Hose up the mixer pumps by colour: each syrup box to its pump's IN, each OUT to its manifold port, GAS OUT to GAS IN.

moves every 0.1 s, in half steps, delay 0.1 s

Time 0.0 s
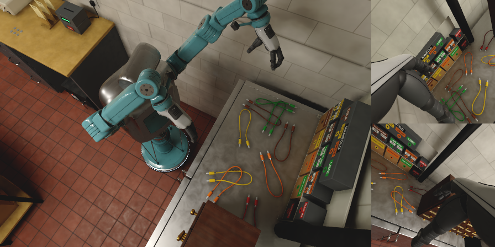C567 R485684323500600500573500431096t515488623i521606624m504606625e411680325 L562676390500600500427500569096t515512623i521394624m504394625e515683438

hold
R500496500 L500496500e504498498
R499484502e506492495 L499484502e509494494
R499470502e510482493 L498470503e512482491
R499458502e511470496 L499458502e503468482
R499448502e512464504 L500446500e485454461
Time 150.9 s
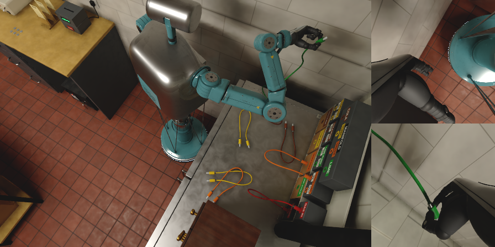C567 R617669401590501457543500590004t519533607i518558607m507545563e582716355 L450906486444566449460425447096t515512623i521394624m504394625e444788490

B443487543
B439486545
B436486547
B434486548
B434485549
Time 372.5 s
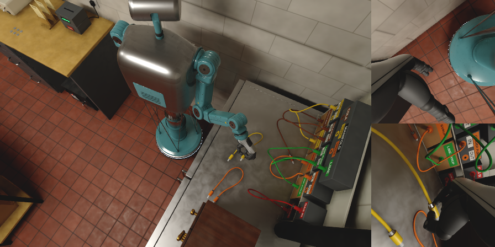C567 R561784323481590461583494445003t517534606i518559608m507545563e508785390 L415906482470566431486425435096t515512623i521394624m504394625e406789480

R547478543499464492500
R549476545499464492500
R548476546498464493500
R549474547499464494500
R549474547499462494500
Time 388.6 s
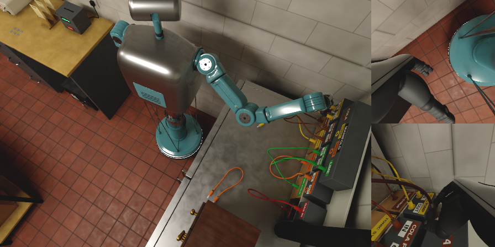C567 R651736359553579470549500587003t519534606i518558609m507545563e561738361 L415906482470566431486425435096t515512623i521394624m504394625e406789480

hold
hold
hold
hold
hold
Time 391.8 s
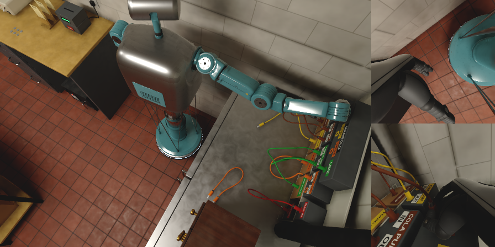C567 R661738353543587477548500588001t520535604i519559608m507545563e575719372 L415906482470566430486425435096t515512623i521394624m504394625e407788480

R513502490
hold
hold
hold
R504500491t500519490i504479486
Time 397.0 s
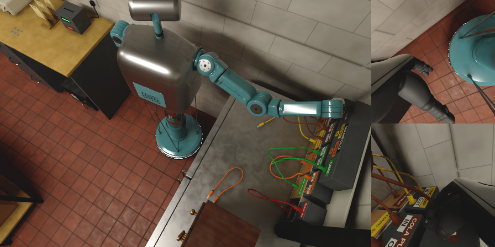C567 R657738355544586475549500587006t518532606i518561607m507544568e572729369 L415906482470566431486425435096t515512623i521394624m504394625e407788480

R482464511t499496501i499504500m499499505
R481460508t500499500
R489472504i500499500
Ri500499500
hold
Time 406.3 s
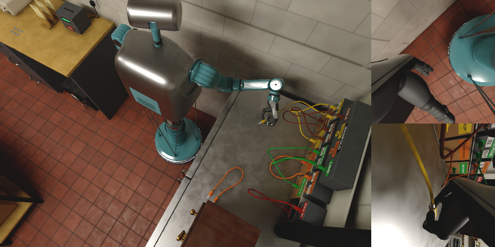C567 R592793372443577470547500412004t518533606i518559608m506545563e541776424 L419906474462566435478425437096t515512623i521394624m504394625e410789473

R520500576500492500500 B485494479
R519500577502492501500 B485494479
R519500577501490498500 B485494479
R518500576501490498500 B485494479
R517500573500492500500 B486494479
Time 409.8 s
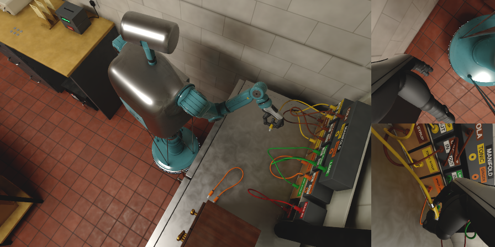C567 R596769354500586450591479464003t518534606i518559608m506545562e523782382 L424906458450566444466425443096t515512623i521394624m504394625e415789460

R517476465498464489500
R518476463498464489500e503510427
R519476464497464490500e506508402
R521474466498464493500e506500412
R523474467498462493500e508494436
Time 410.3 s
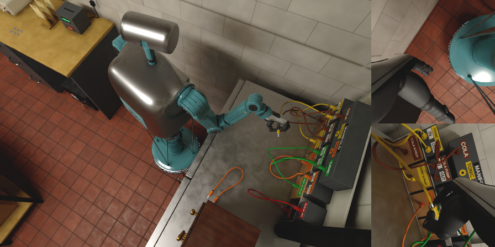C567 R602763344524584451596471496003t518534606i518559608m506545562e524784362 L424906458450566444466425443096t515512623i521394624m504394625e415789460

R526472469498462493500e511492446
R526470469498462496500e517486435
R529466469500462497500e522478434
R530466470498462499500
R531462476497462500500
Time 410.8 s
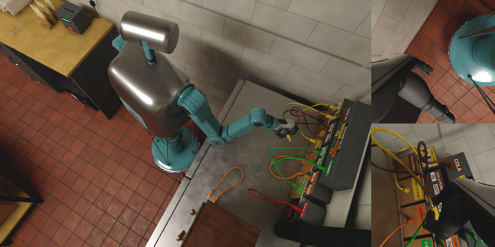C567 R610754336542582461590468530003t518534606i518559608m506545562e529780346 L424906458450566444466425443096t515512623i521394624m504394625e416788460

R532458484499462502500
R536456492499462504500
R541456499499462504500
R543458510500462507500
R543462520500464510500
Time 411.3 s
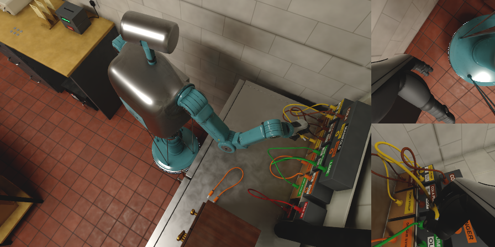C567 R620743335549584476575472559003t518534606i518559608m506545562e542767335 L424906458450566444466425443096t515512623i521394624m504394625e416788460

R547468528502464511500
R551474529503464510500
R554482521504464505500
R557490511506464502500
R561498496506474499500
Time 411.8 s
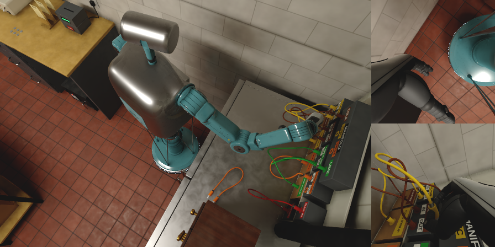C567 R632737341548588493556476579003t518534606i518559608m506545562e552754331 L424906458450566444466425443096t515512623i521394624m504394625e416788460

R558504486503486500500
R536504489501494498500
R511500496501498498500
R500500500
hold
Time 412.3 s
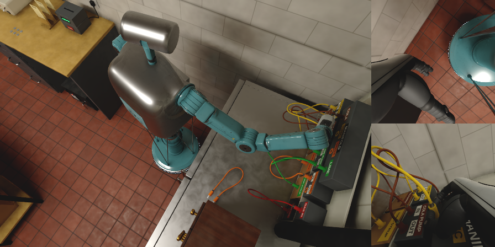C567 R642737339548587500548474584003t518534606i518559608m506545562e556744329 L424906458450566444466425443096t515512623i521394624m504394625e416788460

hold
hold
R500502500
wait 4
R505500496497498498500
R510500493496494495500t500514493
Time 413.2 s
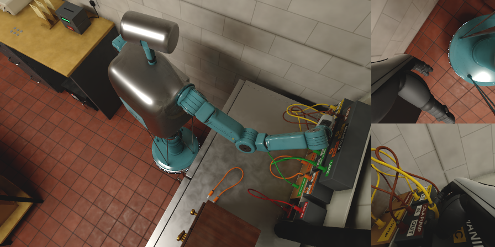C567 R642738339549587499547474584003t518534606i518559608m506545562e556745329 L424906458450566444466425443096t515512623i521394624m504394625e416788460

R514500491496492492500
R514500491496494492500
R514498491496496495500
R513498492
R513500492
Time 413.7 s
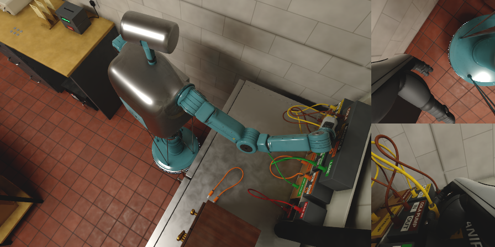C567 R646738337553585499542475587003t517534606i518559608m506545562e557742329 L424906458450566444466425443096t515512623i521394624m504394625e416788460

R512500494
R509500494
R509500494
hold
hold
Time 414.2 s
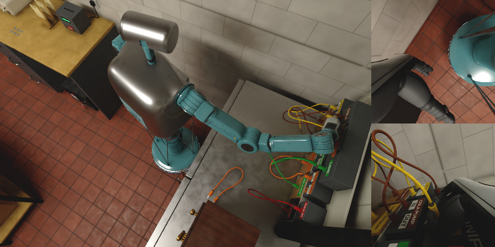C567 R648737336553585499542475587003t518534606i518558608m506545562e558740328 L424906459450566444466425443096t515512623i521394624m504394625e416788460

hold
R510502493t502521488i505479485
R514504488t502523487i505478484
R516502485t501523486i505477483
R515502484
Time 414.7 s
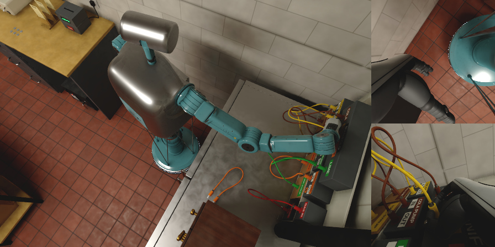C567 R649738335553585499542475587002t519535605i519558608m506545562e558738328 L424906459450566444466425443096t515512623i521394624m504394625e416788460

R519500482
R522502481t502523486i505477484
R523502480
R523502480
R519502482
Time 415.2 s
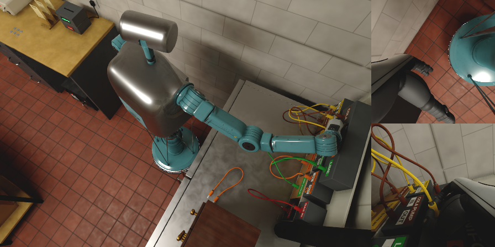C567 R651738334553585499541475588001t521535604i518559608m506545562e559735328 L424906459450566444465425443096t515512623i521394624m504394625e416788460

hold
hold
hold
R508502493500502500500t499512494i502487493
R501500498500500500500t499500500i500499500
R500502500t500499500i500501500
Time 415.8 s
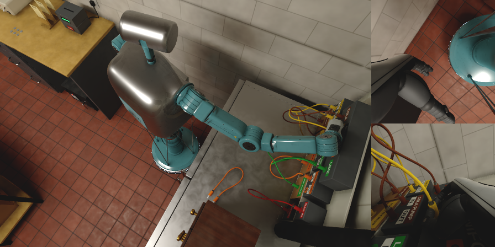C567 R650738334554584499541475588002t521535605i518559608m506545562e559736328 L424906459450566444465425443096t515512623i521394624m504394625e416788460

R500500500t500498500i500501500
R493490500500500503500t500497501i500501499
R483478502t500497501i500501499
R466464505t498493500i499507499m500499504
R458460509t497495500m500499506
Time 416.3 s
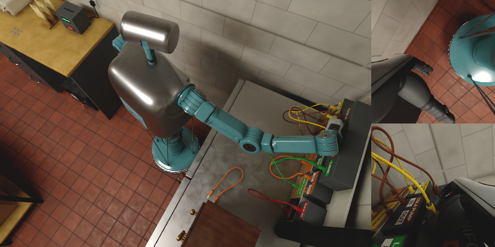C567 R648734334553585499541475588007t521531606i518562608m506545563e558737327 L424906458450566444466425443096t515512623i521394624m504394625e416788460

R470474507i499504500m500500506
Rt498499501i500501500m500500506
Rm500500506
hold
R499498502497500500500
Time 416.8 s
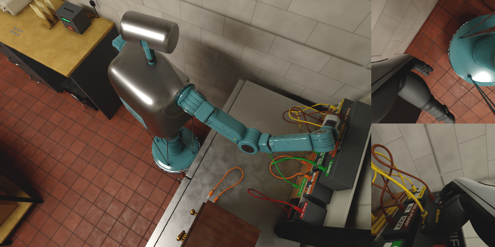C567 R643730336553585499541475588014t518526606i517568608m506544572e558738327 L424906458450566444466425443096t515512623i521394624m504394625e416788460

R492488511486504505500m500500501
R487482520476510509500
R491494518470512513500
R499508514472510514500
R502510507483506510500
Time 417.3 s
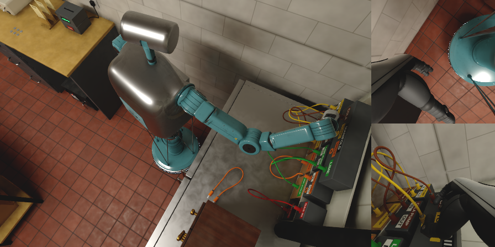C567 R641728338546587480548495588014t518526606i517568608m506544574e558733325 L424906458450566444466425443096t515512623i521394624m504394625e416788460

hold
hold
hold
hold
hold
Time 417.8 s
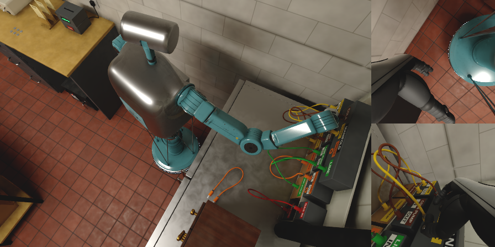C567 R641729339543587475550500587014t518526606i517568608m506544574e558732324 L424906458450566444466425443096t515512623i521394624m504394625e416788460

R510526493t500501500i500499500
R520548487t500506498i501495498m500500499
R518546489t500502500i500499500m500500501
R513526492498500499500t500506498i501494498m500500498
R505512496t500499501i500500501m500500501
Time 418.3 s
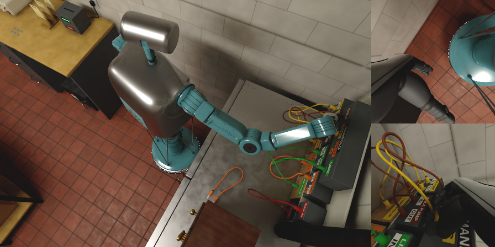C567 R645737336543587475549500587009t518530605i518565607m506544574e558735325 L424906458450566444466425443096t515512623i521394624m504394625e416789460

R503504500t500501500i500497500m500500499
Rt500497501i500502501m500500501
R504500501i500501501m500500501
hold
Rt500504500i500495500
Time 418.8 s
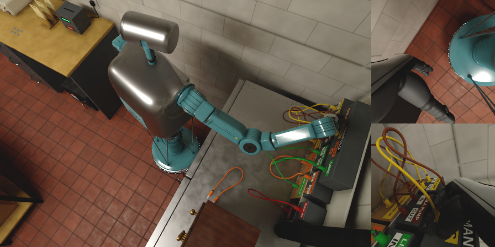C567 R645738336543587475549501587010t518529606i518565608m506543574e558735326 L424906458450566444466425443096t515512623i521394624m504394625e416788460

Ri500495500
Rt500504500i500495500
Rt500503500i501495500
Ri501495500
Rt500502500i501495500
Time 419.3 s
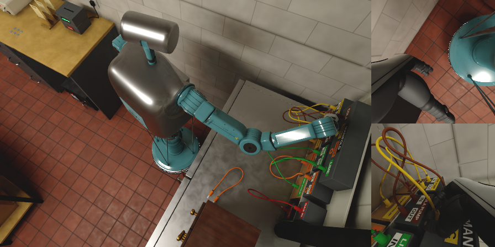C567 R645738336543587475549500587001t518534606i519557608m506543574e558735326 L424906458450566444466425443096t515512623i521394624m504394625e416788460

Rt500502500i500495500
Rt500503500i500500499
Rt500501499i500496498
Rt501506496i502492495m500500497
Rt501511494i502487493
Rt501512493i502487492m500500497
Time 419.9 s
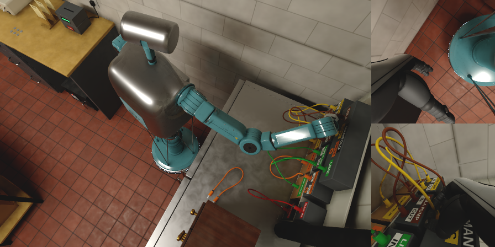C567 R645738336543587475549501587000t518536606i520554608m506543572e558735326 L424906458450566444466425443096t515512623i521394624m504394625e416788460

Rm500500497
R500498500t501513493i500487492m500500497
R502498497i501487492m500500497
R509496492m500500497
R513496490m500500497
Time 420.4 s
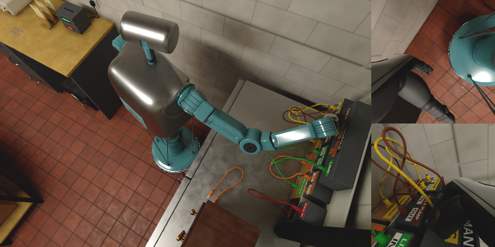C567 R646738336543587475549501587000t518536605i519553607m506544568e558734326 L424906459450566444466425443096t515512623i521394624m504394625e416789460

R516496485m500500497
R518496483m500500497
R518496483m500501498
R516498482m500501498
R516500482501502498500
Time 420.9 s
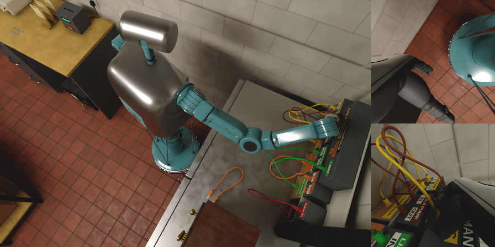C567 R646738336543587475549501587000t519536605i519553607m506544564e558733326 L424906459450566444465425443096t515512623i521394624m504394625e415789460

hold
hold
R508500493500500500500t500511495i502490494m500500501
R501500498t499503499i500499499m500499505
R501502498t499494502i499510501m500499508
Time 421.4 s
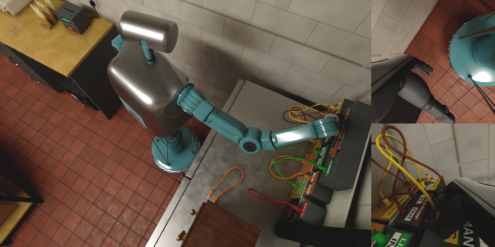C567 R646738336543586475549501587000t519536605i519554606m506544564e558735325 L424906459450566444466425443096t515512623i521394624m504394625e416788460

R501498498t499491501i498514501m500499510
R495488504t499489502i498514501
R486476509t499494501i499507501m500500502
R482464511i500502500m500501501
R483458510i500499500
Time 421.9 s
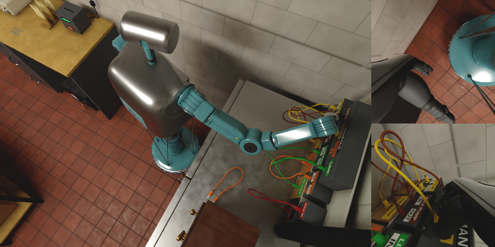C567 R644735337543587475549501587015t517526607i517568608m506543573e558734325 L424906458450566444466425443096t515512623i521394624m504394625e416788460

R489472504
R496490502
hold
hold
R468482496498498496500t500501500
R436466489495496486500t500503499i500497499m500500499e487544500
